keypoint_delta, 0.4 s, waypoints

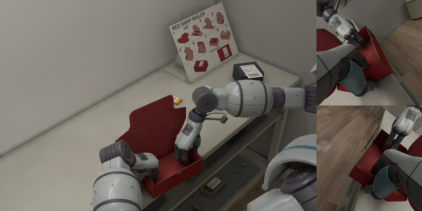R 120 1132 1157, 10 99 8, -75 13 -65, 3, tips 21 41 153, 28 65 153, 6 65 153. L -49 1126 1036, -7 99 15, -76 4 -65, 21, tips 21 -38 152, 30 -80 155, 6 -80 154. Base. Camera 1154, 0 60 80, 100 0 0

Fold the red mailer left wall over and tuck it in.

R501513501498500498505499504t504530489i501486494m500495497 L484503490530499529498498500t500491498i499512497m501515493 B500500500
